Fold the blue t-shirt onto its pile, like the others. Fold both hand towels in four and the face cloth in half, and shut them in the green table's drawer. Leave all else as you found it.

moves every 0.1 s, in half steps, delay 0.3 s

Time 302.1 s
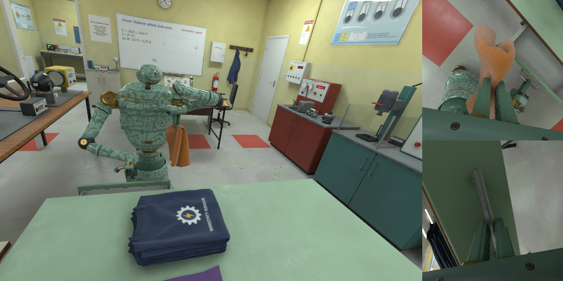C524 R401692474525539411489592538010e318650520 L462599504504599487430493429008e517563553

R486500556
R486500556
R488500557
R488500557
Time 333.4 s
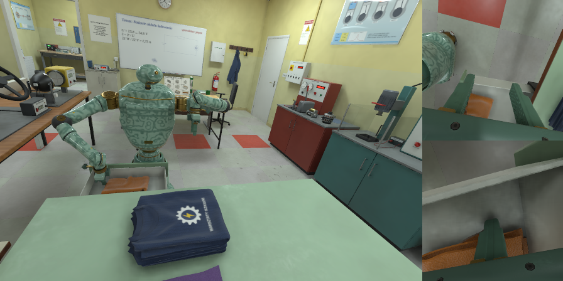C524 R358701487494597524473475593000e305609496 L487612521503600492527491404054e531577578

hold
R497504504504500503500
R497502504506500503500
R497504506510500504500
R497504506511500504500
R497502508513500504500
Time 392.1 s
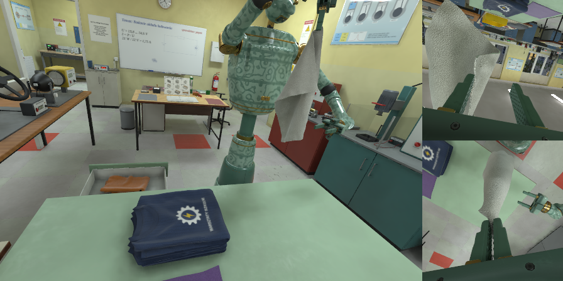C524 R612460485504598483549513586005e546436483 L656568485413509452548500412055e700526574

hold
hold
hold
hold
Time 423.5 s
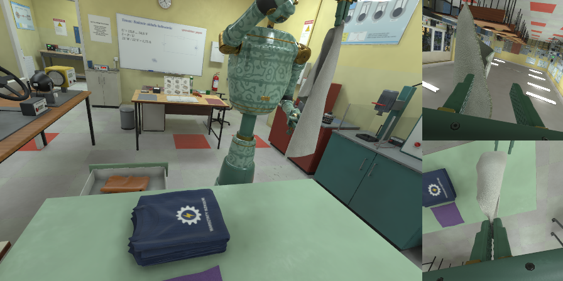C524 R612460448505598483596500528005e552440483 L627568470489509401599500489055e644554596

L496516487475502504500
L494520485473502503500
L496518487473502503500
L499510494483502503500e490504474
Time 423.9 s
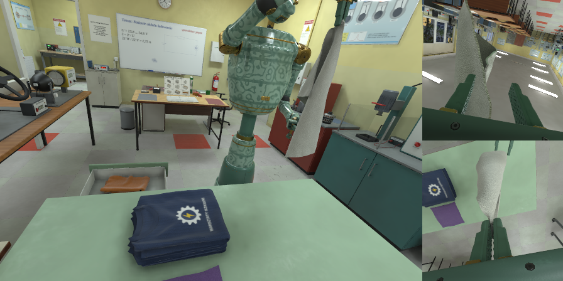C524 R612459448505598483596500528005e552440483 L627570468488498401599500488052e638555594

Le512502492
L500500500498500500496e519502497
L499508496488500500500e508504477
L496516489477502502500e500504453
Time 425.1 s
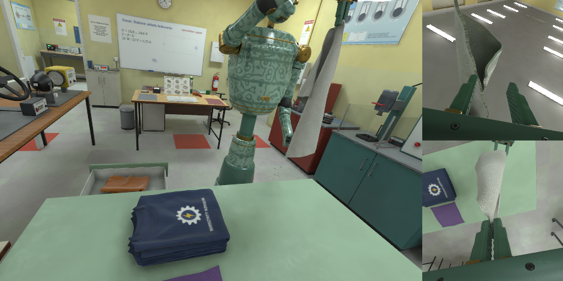C524 R612459448505598483596500528005e552440483 L626579462486458410599500484045e632556569

hold
hold
hold
hold
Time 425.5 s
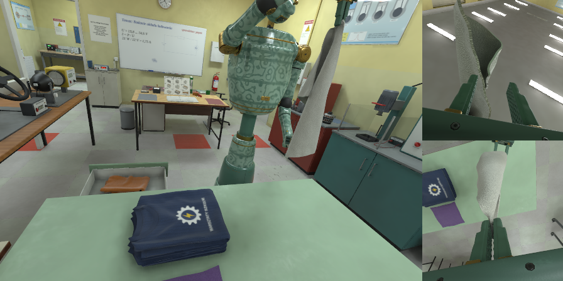C524 R612459448505598483596500528005e552440483 L626579462486458411599500484045e633556568

hold
hold
hold
hold
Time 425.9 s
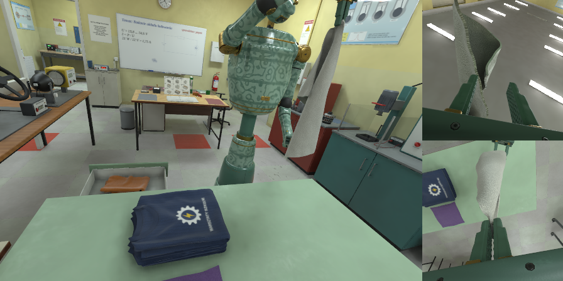C524 R612459448505598483596500528005e552440483 L626579462486458411599500484045e633556568

hold
hold
hold
hold
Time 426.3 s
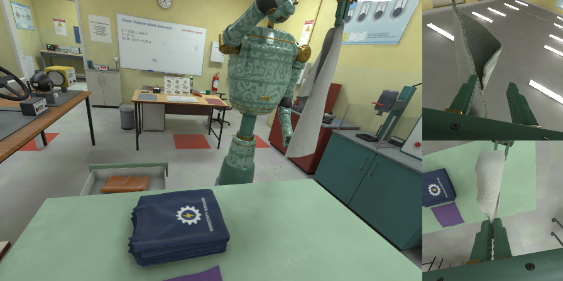C524 R612459448505598483596500528005e552440483 L626579462486458411599500484045e633556568

hold
hold
hold
hold
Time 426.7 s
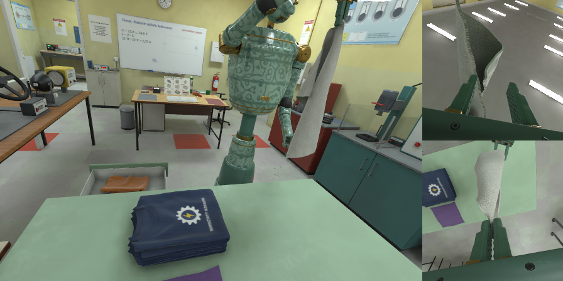C524 R612459448505598483596500528005e552440483 L626579462486458411599500484045e633556568

hold
hold
hold
hold
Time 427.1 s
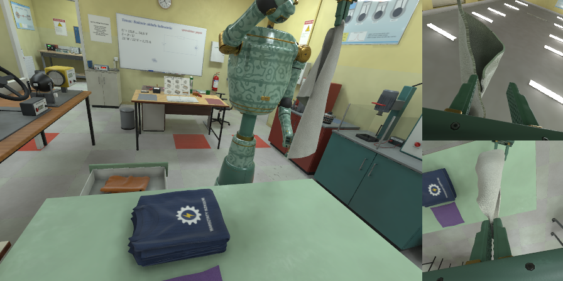C524 R612459448505598483596500528005e552440483 L626579462486458411599500484045e633556568

hold
L501500494
L502498488
L504498478
L505500472
L503498470
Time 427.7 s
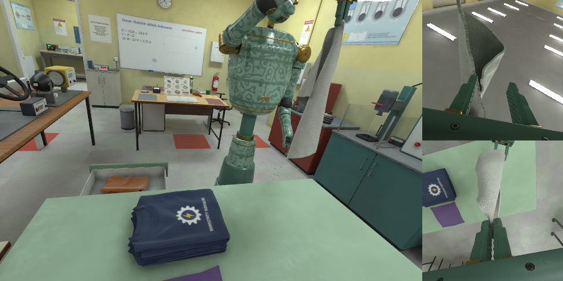C524 R612459448505598483596500528005e552440483 L626579462486458411599500484045e633556567

L501498470
L496496467
L492496466e505488458
L490498466e503486456
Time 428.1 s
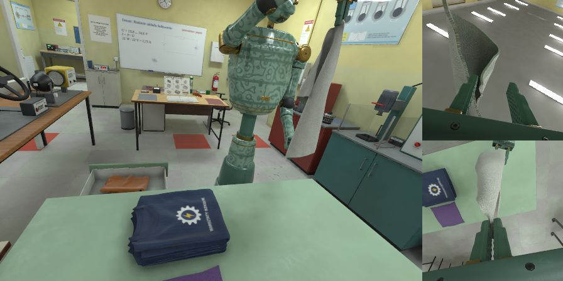C524 R612459448505598483596500528005e552440483 L627578456486457411599500484045e634555561

L490498466502498500500e500484455
L489496472e494486462
L491494480500498500500e494490475
L494492489500498500500e497498493
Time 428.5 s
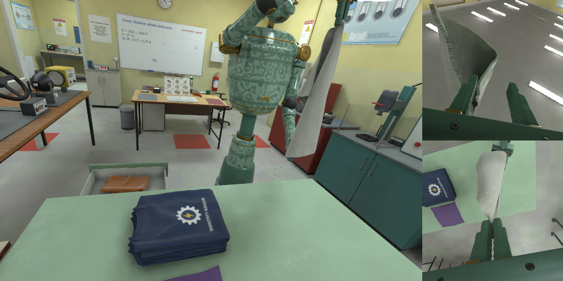C524 R612459448505598483596500528005e552440483 L626578449486457411599500484045e634553552

L499488496e500506512
L502482500500498500500e502510527
L502474500500496500500e504512533
L500466500e506512536
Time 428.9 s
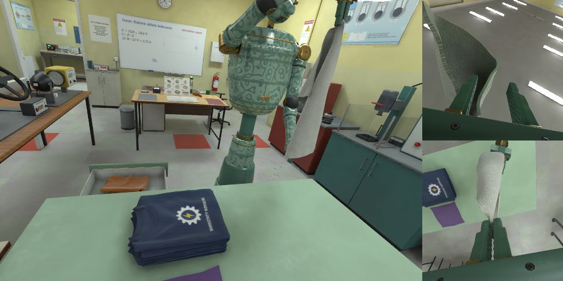C524 R612459448505598483596500528005e552440483 L624577444487457410599500486045e633550547

L500462502500498500500e504512535
L500466502500498500500e499508528
L500474502500498500500e499506520
L500486500
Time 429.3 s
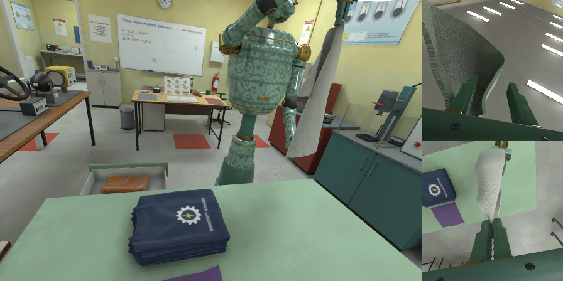C524 R612459448505598483596500528005e552440483 L624572444489458410599500488045e634553553

hold
L500498500
hold
hold
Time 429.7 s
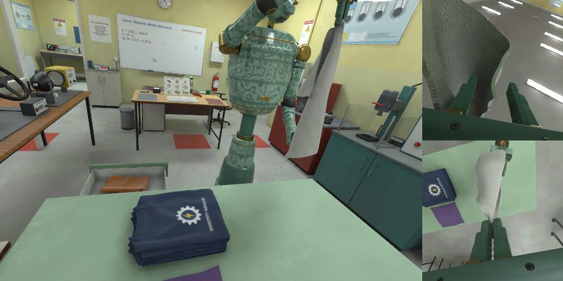C524 R612459448505598483596500528005e552440483 L624566444490458410599500489045e634554557

hold
hold
hold
hold
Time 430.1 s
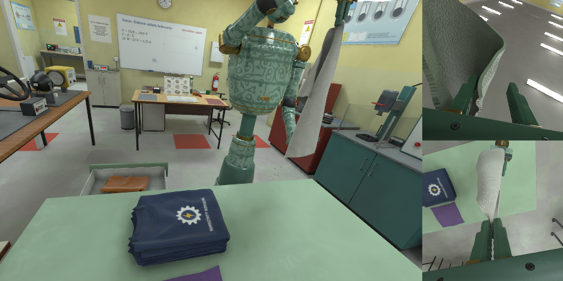C524 R612459448505598483596500528005e552440483 L624566444490458410599500489045e634554557

hold
hold
hold
hold
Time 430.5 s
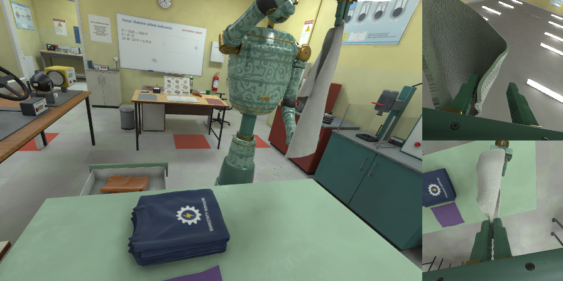C524 R612459448505598483596500528005e552440483 L624566444490458410599500489045e634554557

hold
hold
hold
hold
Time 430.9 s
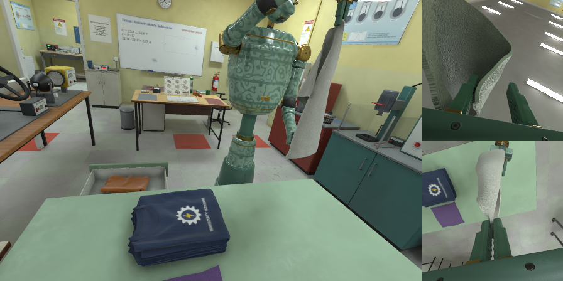C524 R612459448505598483596500528005e552440483 L624566444490458410599500489045e634554557

hold
hold
hold
hold
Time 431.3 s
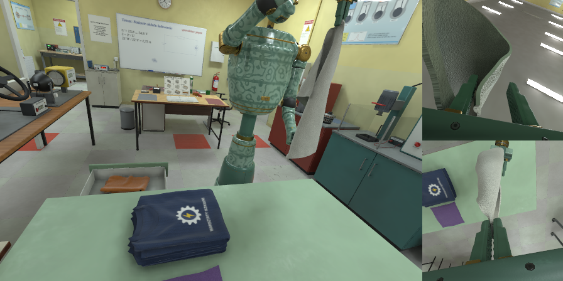C524 R612459448505598483596500528005e552440483 L624566444490458410599500489045e634554557

hold
hold
hold
hold
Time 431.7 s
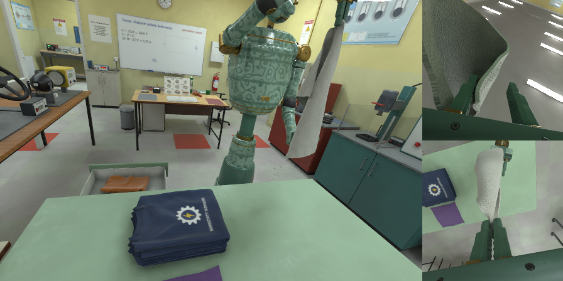C524 R612459448505598483596500528005e552440483 L624566444490458410599500489045e634554557

hold
hold
hold
hold
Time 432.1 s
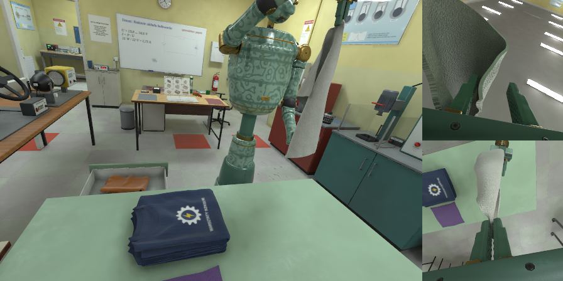C524 R612459448505598483596500528005e552440483 L624566444490458410599500489045e634554557

hold
hold
hold
hold
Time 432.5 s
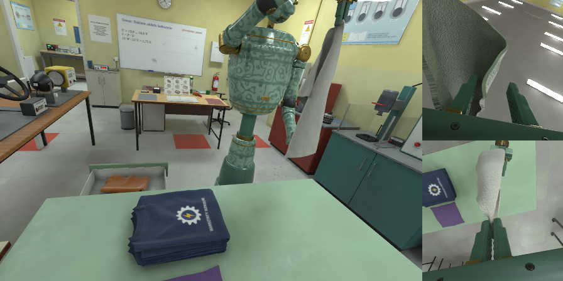C524 R612459448505598483596500528005e552440483 L624566444490458410599500489045e634554557

hold
L498500502500500500491
L493500503500500500482
L491498505
L493498503500500500491
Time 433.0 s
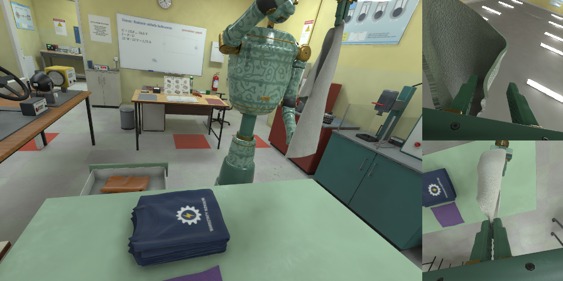C524 R612459448505598483596500528005e552440483 L624566444490458410599500489042e634554557

L493498503
L493498503500500500492
L491498503
L491500503500500500495
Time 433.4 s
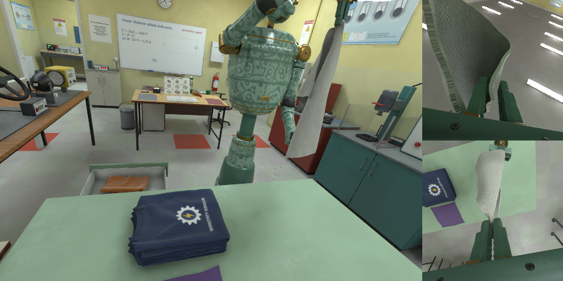C524 R612459448505598483596500528005e552440483 L623566445490458410599500489018e633554558

L493500505500500500495e504500501
L493500505e508500501
Le506500499
hold
